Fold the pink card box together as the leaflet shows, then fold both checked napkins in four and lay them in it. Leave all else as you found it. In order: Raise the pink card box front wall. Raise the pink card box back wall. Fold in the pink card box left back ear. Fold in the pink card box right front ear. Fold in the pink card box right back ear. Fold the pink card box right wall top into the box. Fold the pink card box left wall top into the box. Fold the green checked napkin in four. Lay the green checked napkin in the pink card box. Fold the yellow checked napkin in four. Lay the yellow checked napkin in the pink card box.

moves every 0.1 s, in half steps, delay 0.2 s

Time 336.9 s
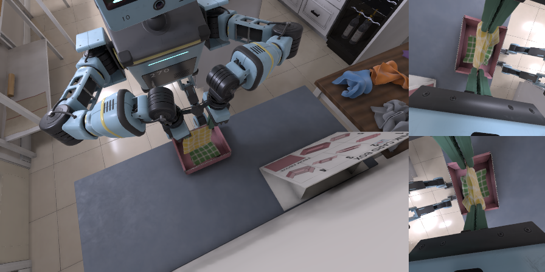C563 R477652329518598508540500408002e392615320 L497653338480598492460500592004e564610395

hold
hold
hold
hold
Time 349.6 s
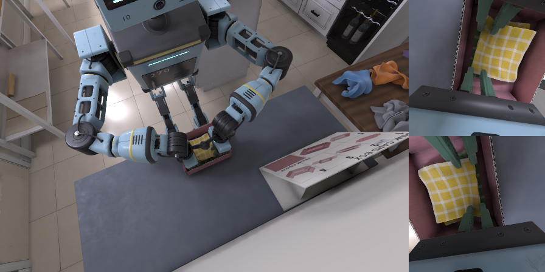C563 R480696319518598508539500408016e393637319 L500694328481598492460500592016e561631390

R500486500 L500486500
R500478500 L500478500500500500504
R497470499 L501472502
R497464499 L501466502499500498497
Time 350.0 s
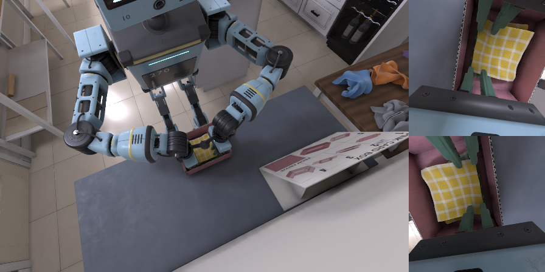C563 R480694319518598508540500408017e393635319 L500692328481598492460500592016e561630390

R496460502 L504460503
R494456501500500500507 L505456506500500500505e504470504
R488452499 L509452509
R482450500501502502516 L512450514500500500510
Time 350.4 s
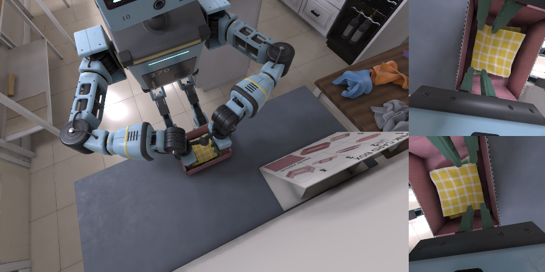C563 R479686319518598508540500408017e392632319 L500685328481598492460500592017e562626391

R474448502 L517448521
R466448504500500500510e467470501 L521448528501500502510
R462450503e459470503 L522450531
R459456507500500500506 L523456533502500499506
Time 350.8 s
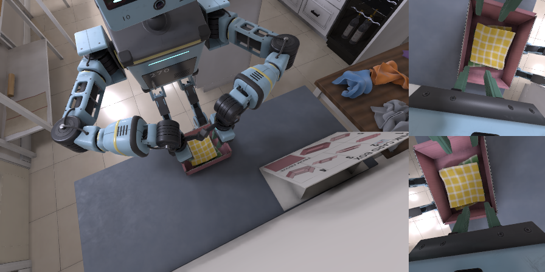C563 R476677319517598508539500408034e389627319 L503675331481598491460500592034e565620394

R461464506 L522462531
R466472504 L519472529500500500500
R481484503 L511486517
L504496504
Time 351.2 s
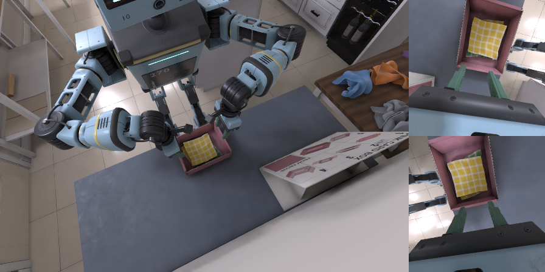C563 R466665321518598507539499408050e380622320 L508664339481598492460500592050e570616400

hold
hold
R489492505500500500507 L501494511500500500507
R479484511500500500518 L505486524500500500518
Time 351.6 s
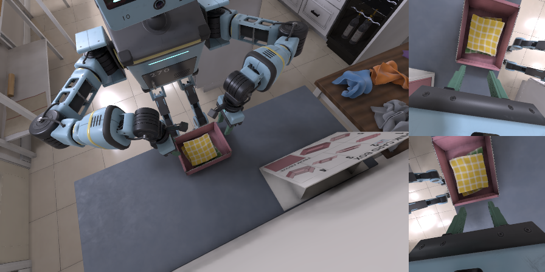C563 R464663321518598507539500408050e378621320 L510662341481598492460500592050e572615403

R470478515 L508480534
R467476519502498499512 L510478538500500500512
R463474520 L511476539e515484530
R461472520502500499512e462486510 L512474541500500500512e517482534
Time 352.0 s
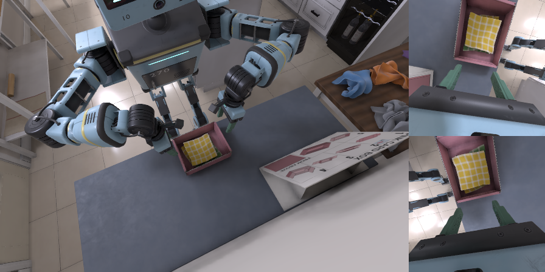C563 R460660323518598507539499408068e374620321 L511659345481598491460500592068e574614406

R459470520 L513472545
R460470522500500500511 L512472546503500501511
R461474521 L512476541503500501500
R464474518502500499507 L510476538500500500507
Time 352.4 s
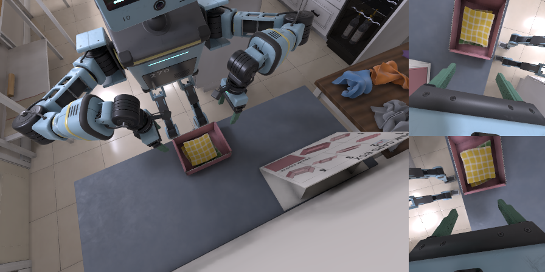C563 R451654327519598508540500408092e366617323 L513653354481598491460501592092e578611414

R470478515 L507480532
R477482512 L506484526
R487490506 L505492515
hold
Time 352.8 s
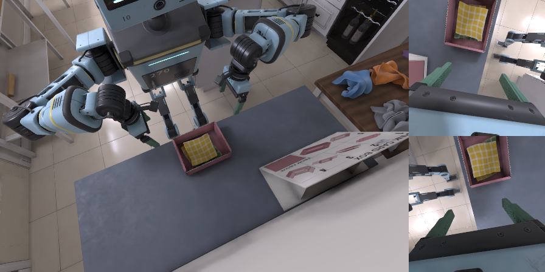C563 R443649332519598508540500408109e358616326 L515648363481598491460501592110e581610420

hold
hold
hold
hold
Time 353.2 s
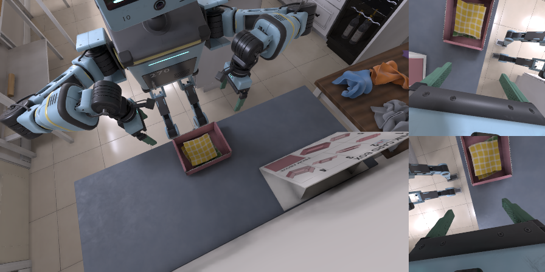C563 R442647332519598508540500408109e357615326 L516647365481598491460500592110e581609422

hold
hold
hold
hold
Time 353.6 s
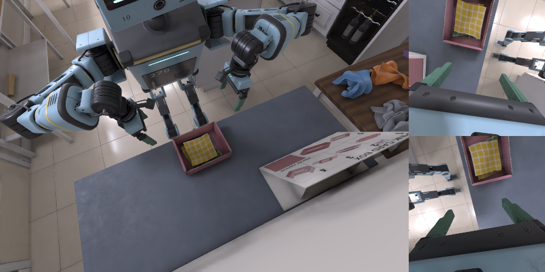C563 R442647332519598509540500408109e357615326 L516647365481598492460500592110e581609422

hold
hold
hold
hold
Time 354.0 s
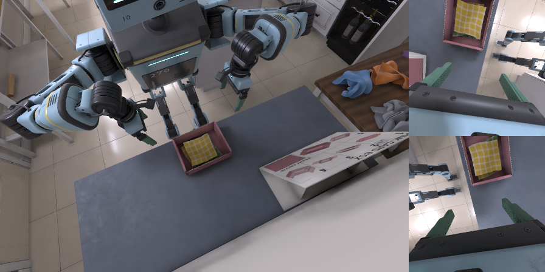C563 R442647332519598509540500408109e357615326 L516647365481598492460500592110e581609422

done
